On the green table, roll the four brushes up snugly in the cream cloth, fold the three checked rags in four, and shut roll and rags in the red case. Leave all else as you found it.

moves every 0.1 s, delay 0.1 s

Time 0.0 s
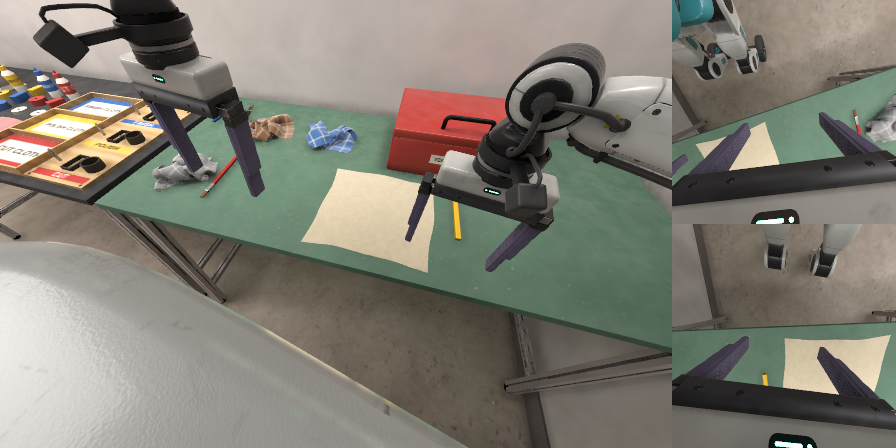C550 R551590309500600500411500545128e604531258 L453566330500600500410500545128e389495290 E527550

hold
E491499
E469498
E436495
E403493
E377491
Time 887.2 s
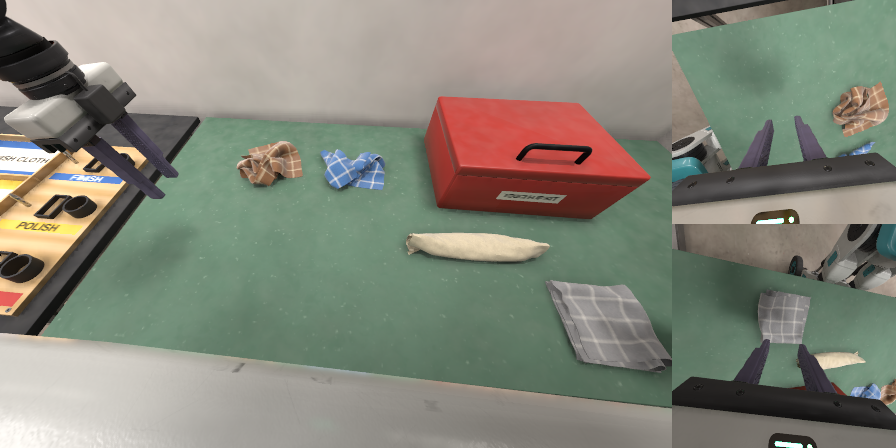C554 R635583286471596504405471512057e637537212 L422578328514599503511495599040e370529266 E506554

R481486516499500490504
R482485516499500490500
R483487515499500490500
R489492509499500494500
R497497503
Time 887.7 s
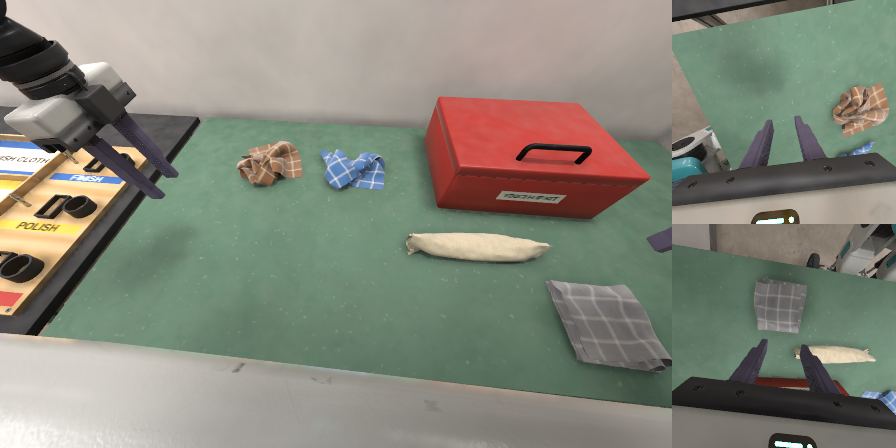C554 R625576294491600502401491512061e638531221 L422578328514599503511495599040e370529266 E506554

R501500500
hold
L499501502500500499500
L497504514500497496500
L495508526499494492496
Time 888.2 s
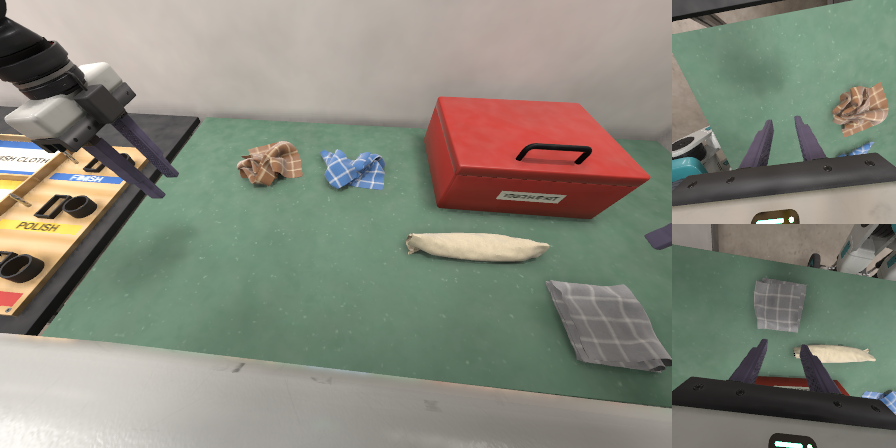C554 R625576295491600501401491512061e638531222 L422579329516599504511495599040e370529266 E506554

L494510532499492491500
L494510533499492491494
L494509533500492491500
L493509533500492491500
L494509533500492491500
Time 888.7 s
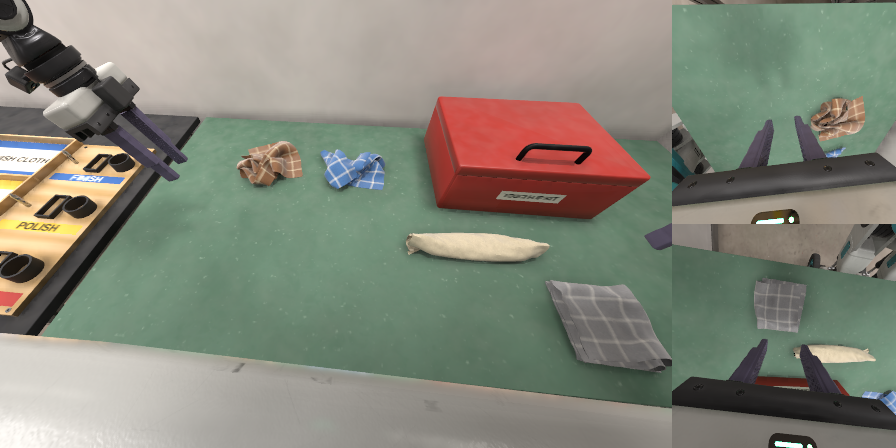C554 R625576295491600501401491512061e638531222 L419584346532595504495497600040e373531272 E506554

L494509533500491492500e511501516
L493509533500491492496
L494508533500492491494
L500511527501493492500
L506514522502494494500
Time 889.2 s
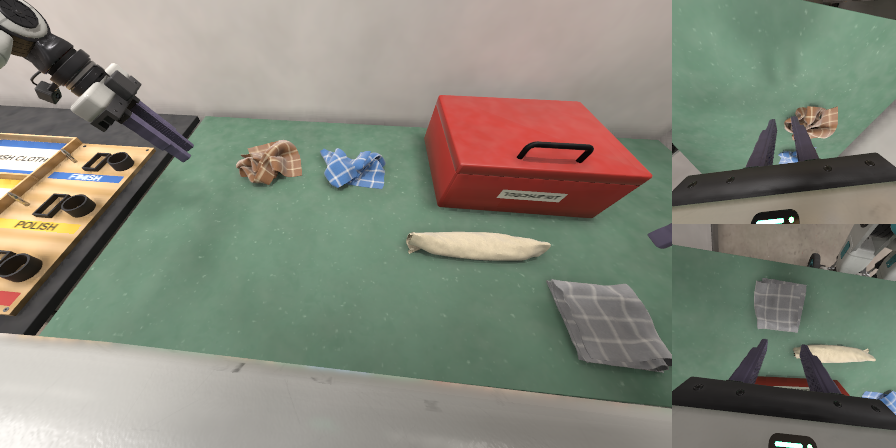C554 R625575294491600501401491512061e638531222 L416588364547588509480501598028e380532282 E506554

L509514520503494495500
L509514520503494494497
L509514520503495494500
L509514520503495494500
L509514520502494494500
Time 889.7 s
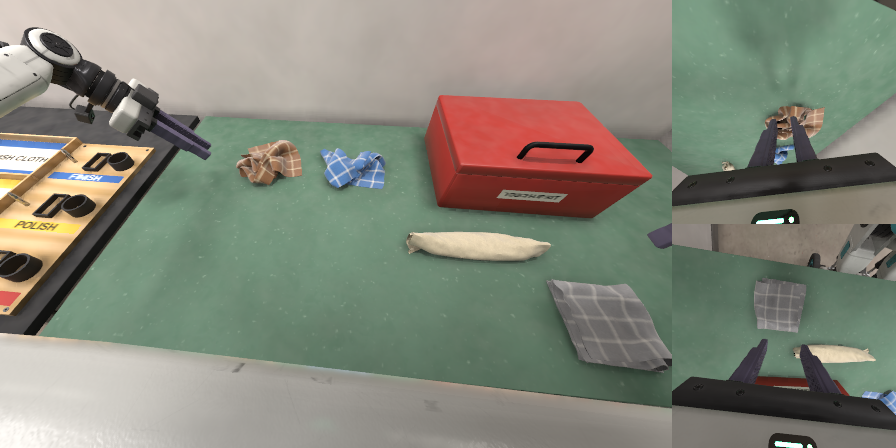C554 R625575294491600501401491512061e638531222 L420595375555581518470499596025e384538287 E506554

L509514520502494494497
L509514520503494494500
L509514520503495494500
L509514521502495494500
L508513519502495495500
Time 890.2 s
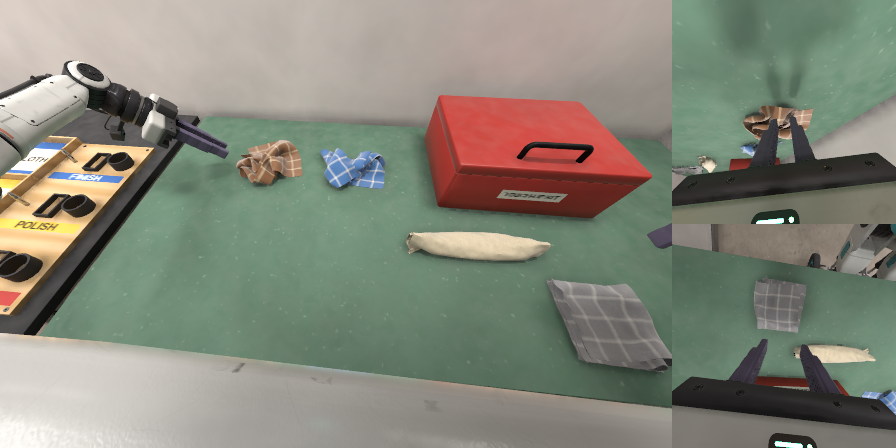C554 R625575295491600501401491512061e638531223 L425603386562573527461500592022e391545293 E506554

L505508512502496497500
L501502504501498499497
L500500500500500500497
L499500500500500500497
L500500500
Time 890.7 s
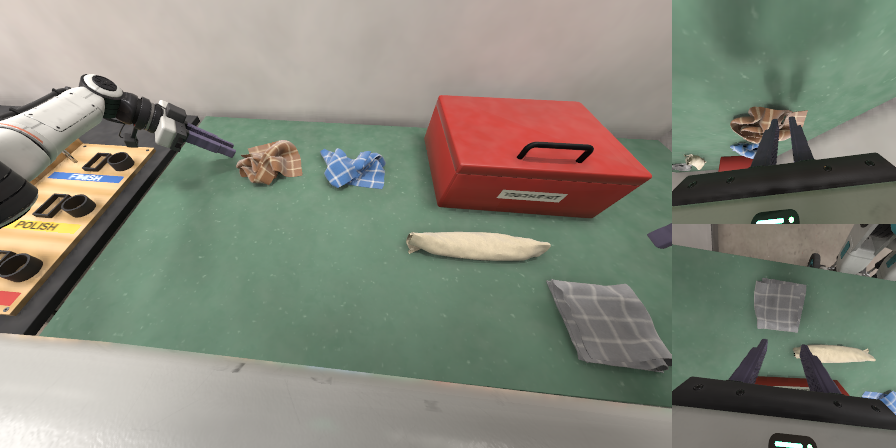C554 R625575295491600501401491512061e638531222 L427606390564570531457500590019e396548296 E506554

hold
hold
L502502501
L504504502500500500497
L506505502
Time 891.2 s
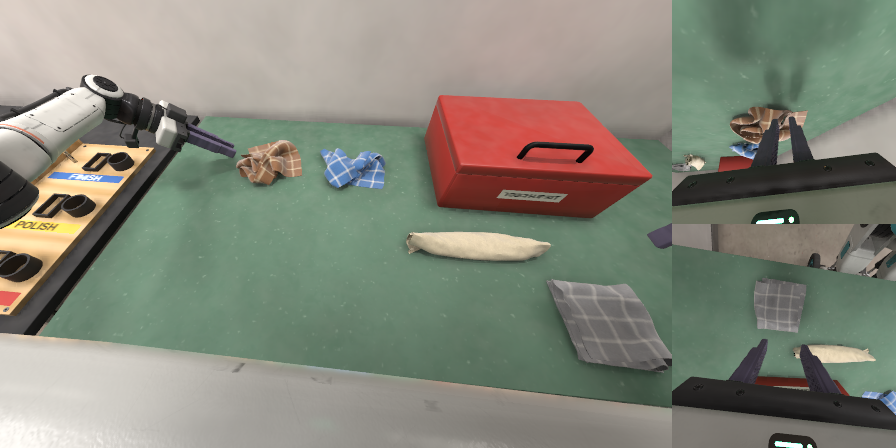C554 R625575295491600501401491512061e638531222 L428607390564570531457500590016e397548296 E506554

L505505502
L505505502
L505505502500500501500
L505505502
L504505501499500500497
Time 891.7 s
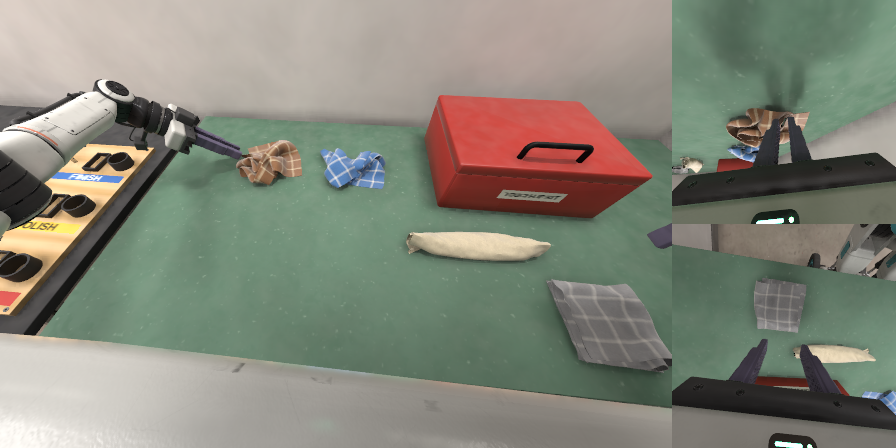C554 R625575294491600501401491512061e638531222 L431609391564571531457500590016e399549297 E506554

L503504501499500500497
L503504502500500500500
L504504502
L504504502
L503504502
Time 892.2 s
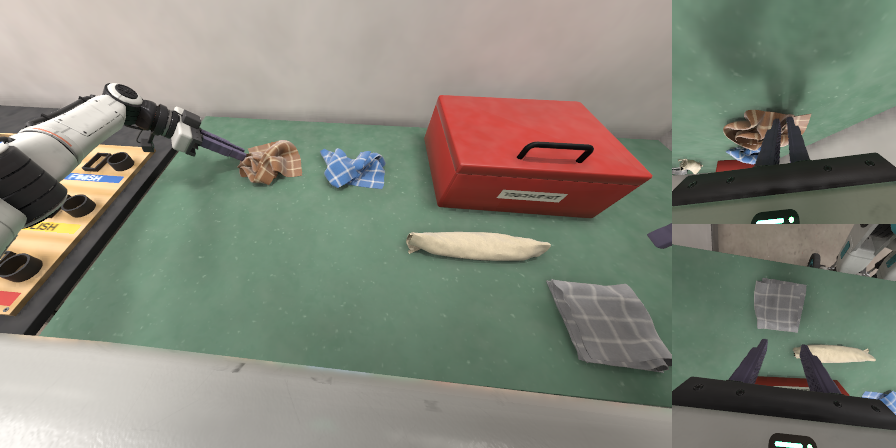C554 R625575294491600501401491512061e638531222 L433612392564571530457500590013e402551299 E506554

L503504501
hold
hold
L500500501
hold
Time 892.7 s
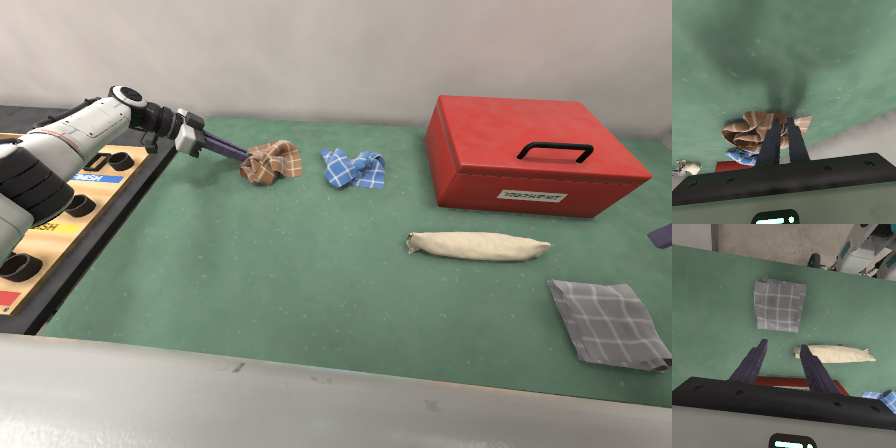C554 R625575295491600501401491512061e638531222 L434613393564571530457500590013e403551299 E506554

hold
hold
L501500500
L501501500
L501502499
L502502499
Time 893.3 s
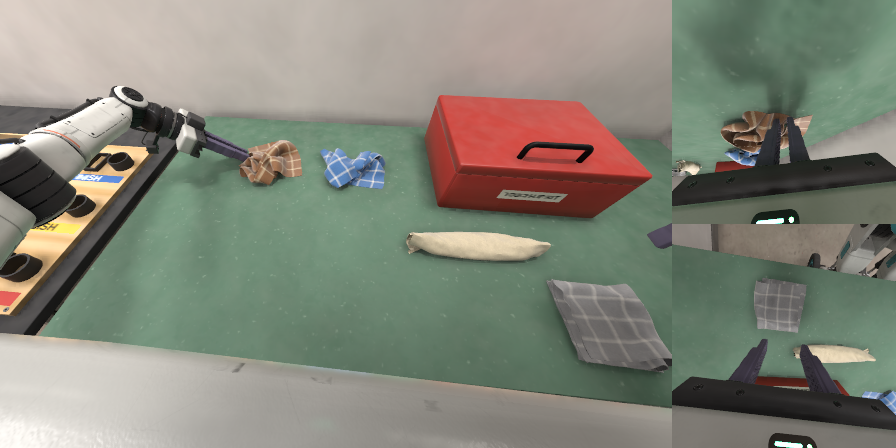C554 R625575295491600501401491512061e638531222 L434613393564571530457500590013e403551300 E506554

hold
hold
L500500500501500500494
L500500500501500500494
L500500500500500500494
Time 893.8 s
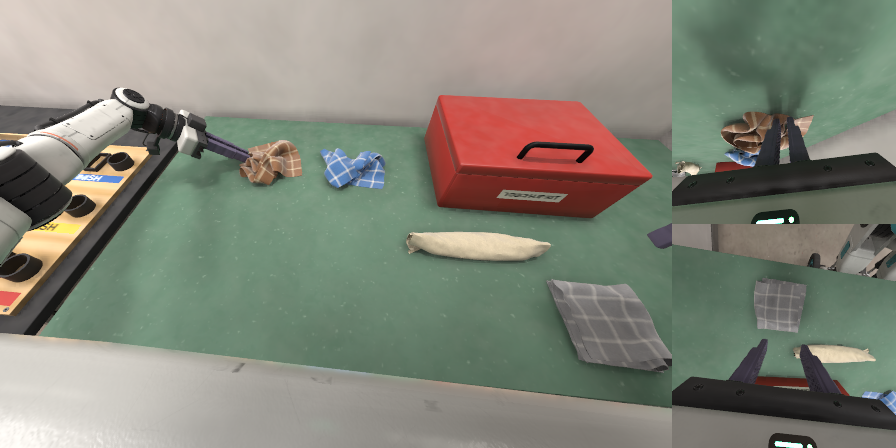C554 R625575295491600501401491512061e638531222 L434614393564571531457499590013e402552299 E506554

hold
hold
hold
hold
hold
L500500500500500500495
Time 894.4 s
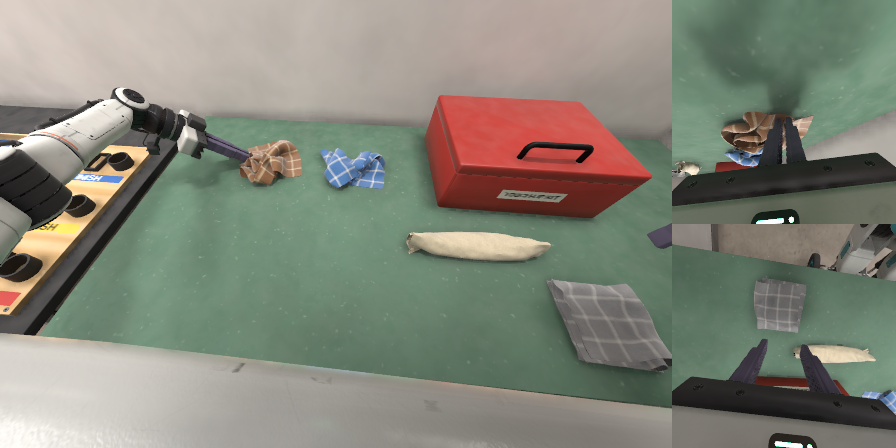C554 R625575294491600501401491512061e638531222 L434614393564571531457500590004e402552299 E506554

hold
hold
hold
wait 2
L498494499e497494501
L496488498e492491499
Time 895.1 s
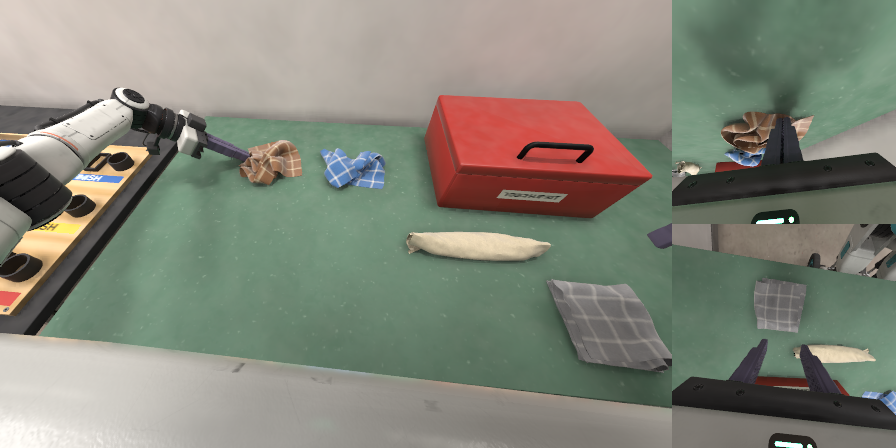C554 R625575294491600501401491512061e638531222 L434614393564571531457500590002e402552299 E506554

L494485498
L494486497
L495485497500500499500
L495486497
L494486498
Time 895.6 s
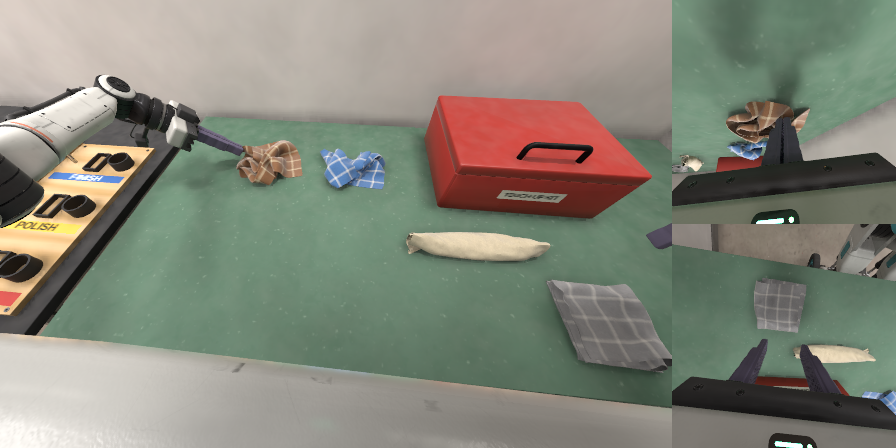C554 R625575294491600501401491512061e638531222 L432606391564571531457500590002e397548297 E506554

L495485497
L500481494
L504478491
L505477489
L505476489e485486490
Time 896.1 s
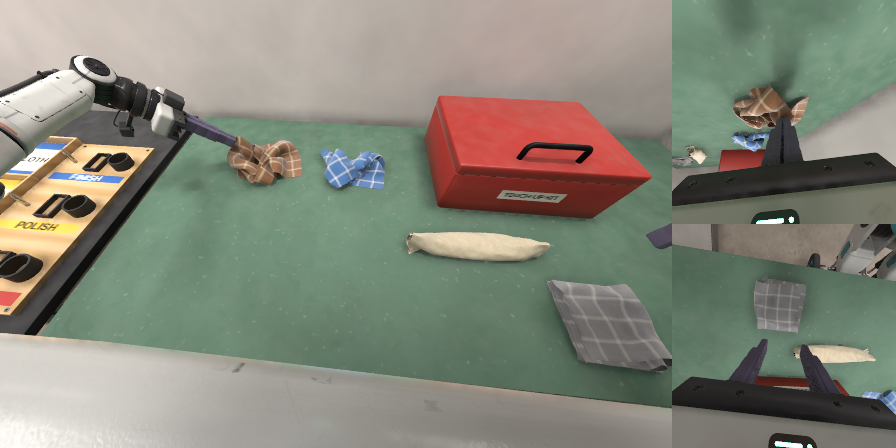C554 R625575294491600501401491512061e638531222 L431597389564571531457500590002e391544293 E506554

L506476490
L506476490
L506477489
L505476489
L505476490
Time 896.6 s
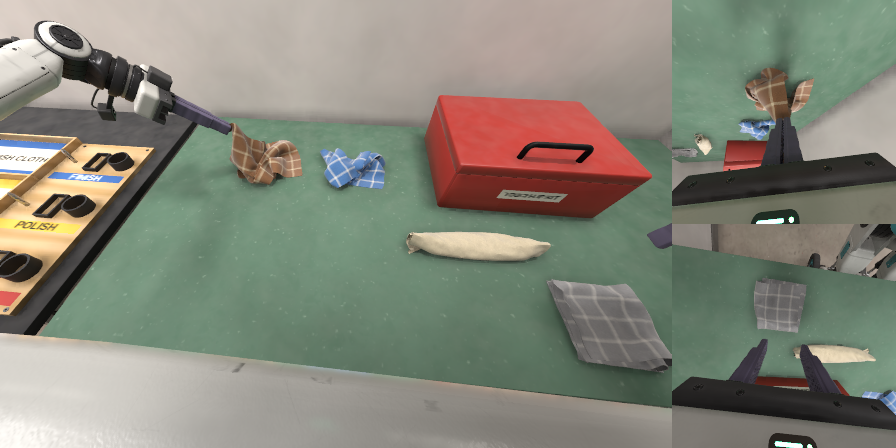C554 R625575294491600501401491512061e638531222 L434584383564570531457500590002e384537287 E506554

L505478491
L503487494
hold
hold
hold
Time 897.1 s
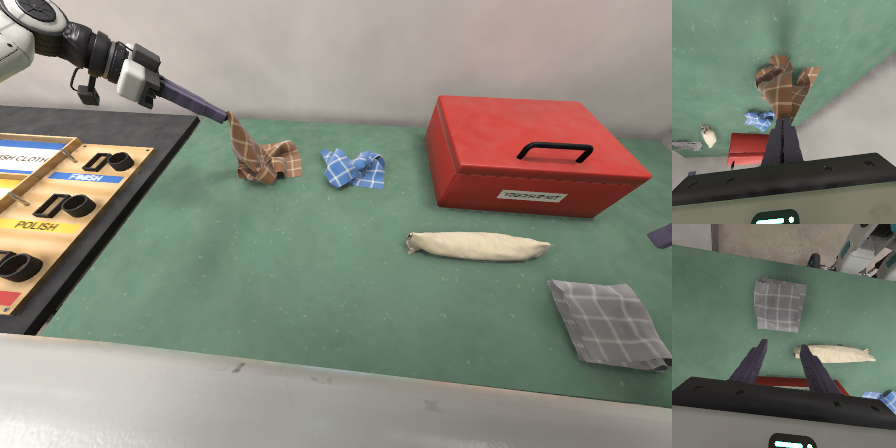C554 R625575295491600501401491512061e638531222 L436575379564570531457500590002e381535284 E506554

hold
hold
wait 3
R494499503503497500500 L504488497500502500500
R488498505507493500497 L508476494500503499500
R487498506508492501500 L510470493500503499500
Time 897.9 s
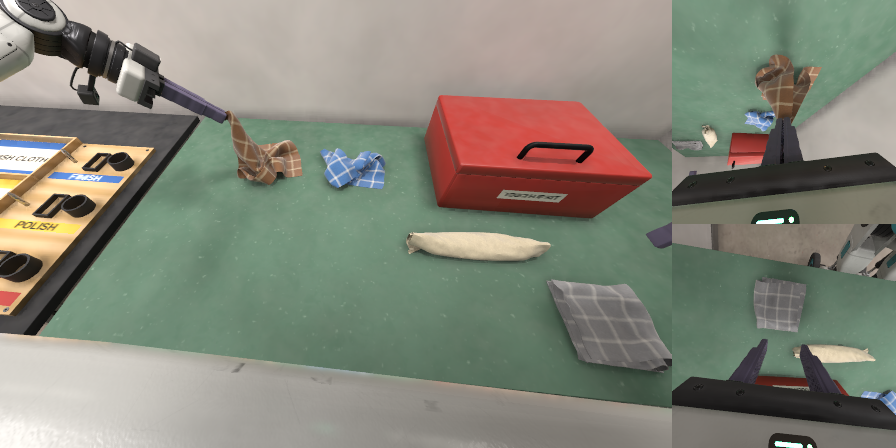C554 R624575295491600503401491510061e638531222 L436573379565570530458500591002e382534284 E506554

R487498506508492501500 L509471493500503500500
R486498507508492501500 L509472493500503500500e502486501
R486497506508492501500 L509472493500503499500
R487497506508493502500 L509471493500503499500
R487498506509493502500 L509472493500503499500
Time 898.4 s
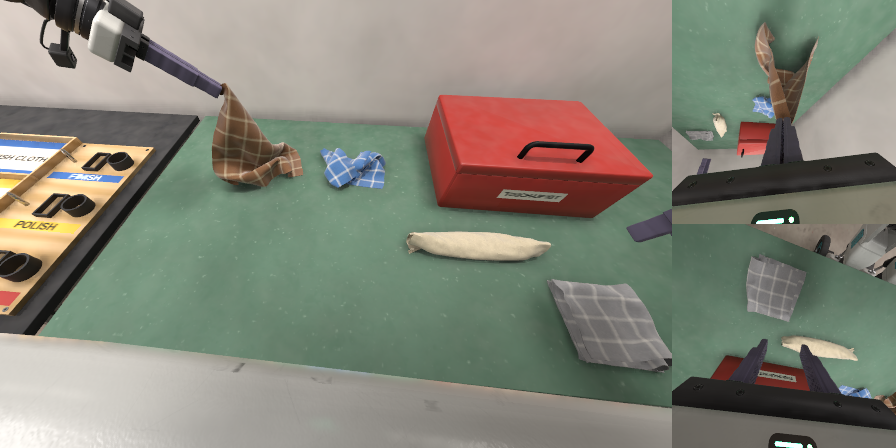C554 R617573298489598516401490493061e638533218 L441557375567570527463500593002e382528285 E506554

R486498506509492501500 L509472493500502499500
R486497506508492501497 L509471493500502499500
R486497506508492501500 L509472494500503499500
R486498506508492501500 L509473494500504499500
R486498506508493501500 L511476491500504500500
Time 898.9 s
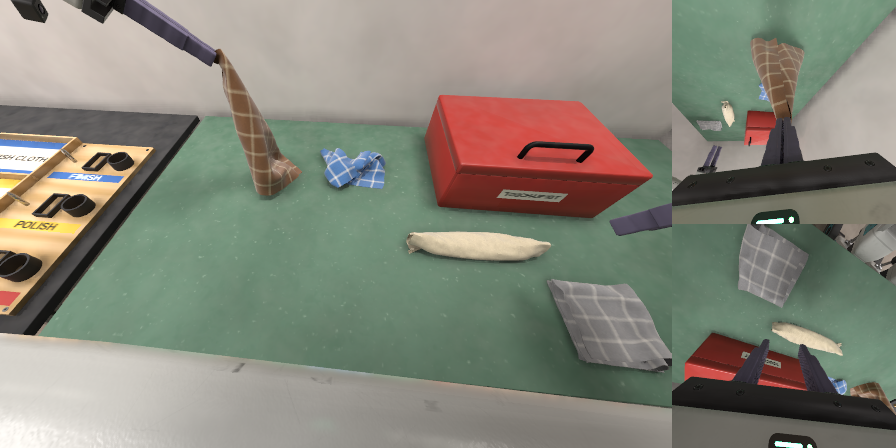C554 R609572302483594530403490477055e637535214 L446541371569568524467501594002e385523287 E506554

R486497505508493501500 L513479489500504500500
R486497505508492501500 L514479489501505500500e505489502
R486497506508492501497 L515480489500506500500e507488503
R486498506508492501500 L514480489500505500500
R486498505508493501500 L514481489500505500500
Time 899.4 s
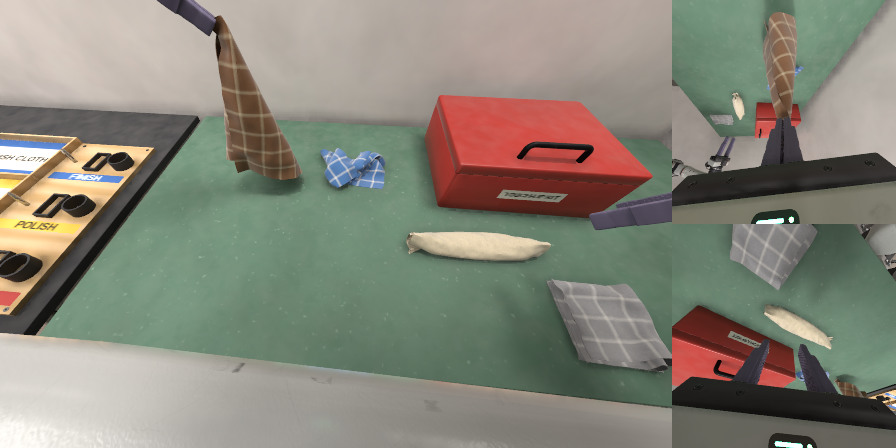C554 R601571305477588540408493462055e637537210 L453529366571568518475500597002e388517289 E506554

R486497505508493501500 L514480489500505499500
R486496505508492501496 L514480489500505499500
R486497505508492501500 L514480489500505500500
R486497505508492502500 L514480489500505500500
R483499506507492504500 L514480489500506500500
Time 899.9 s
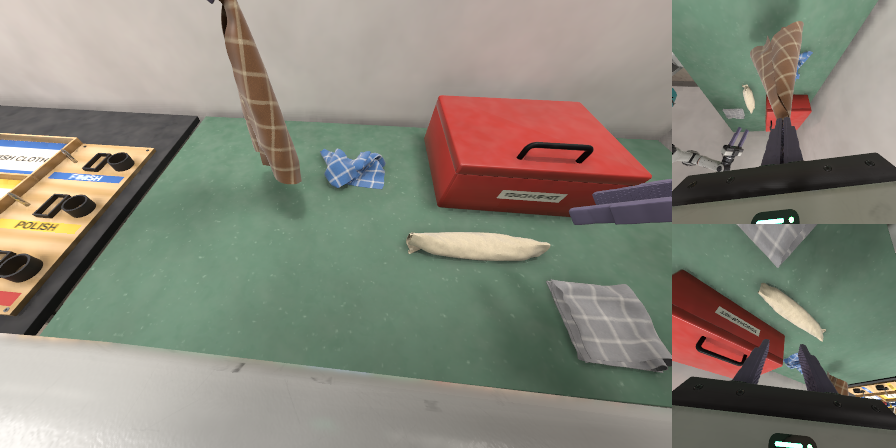C554 R593569308469581549414499448052e636539207 L461519360572568512484500599002e393513291 E506554

R480501507506492506500 L514482489500505500500
R479501507505491507500 L514488489500504500500
R480501506505491507500 L514494489500504500500e504495501
R480501506505491507500 L513497489500504500500e503494501
R480501506505491507497 L514497489500505500500
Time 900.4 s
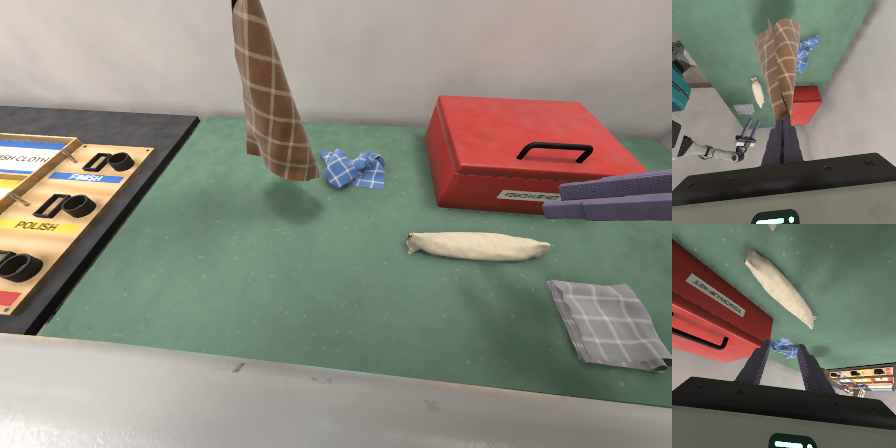C554 R583569311452571551424497435051e636539207 L469511353573568505493500600002e397508293 E506554

R480501506505491507500 L514497489500504500500
R479501506505491507500 L514497489500504500500
R479501505505491507500 L513497489500504500500
R480501505504491508500 L513498490500504501500
R480501505504491508500 L514497490500504501500
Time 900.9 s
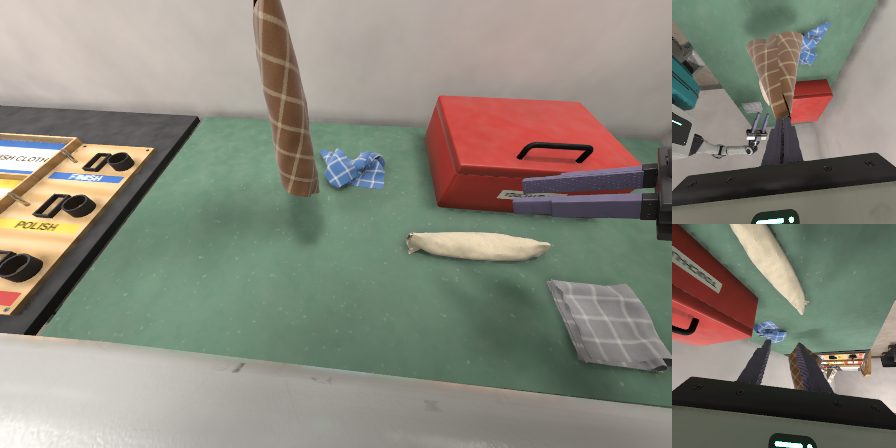C554 R571570314435559547438494422048e637538211 L476509347573569500500500600002e399507294 E506554

R480501506505492507500 L514497489500504500500
R480501505505492507500 L513497489500504500500
R480500505505491507500 L513497489500504500500
R480501505505491507500 L514497489500504500500
R481501505505491507500 L514497489500504500500
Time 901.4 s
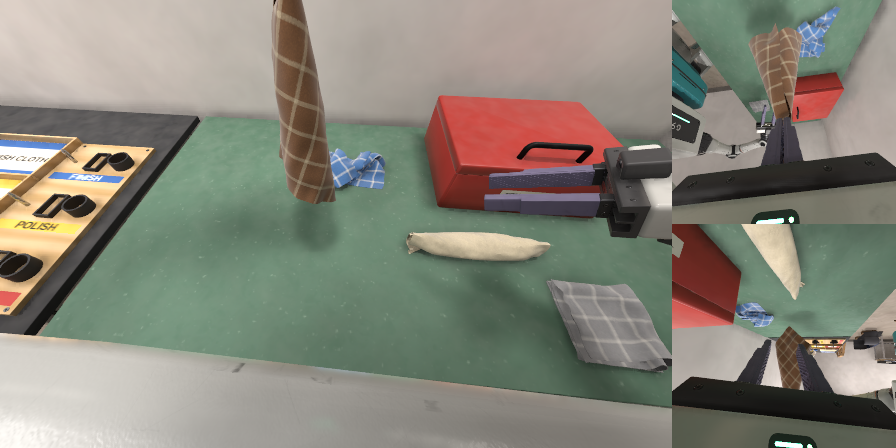C554 R560571317420545540453493412048e638534219 L484508342572570495508500600002e402506295 E506554

R481501505505492507500 L513497489500504500500e506493501
R481501505505492507497 L513497490500504501500e507493501
R483500504505492506497e498505521 L512497491500504501500e506497502
R485500503504493505500e498514517 L511498492499504500500e506497501
R485502502503493505500e497520515 L510498492499503500500e506499501
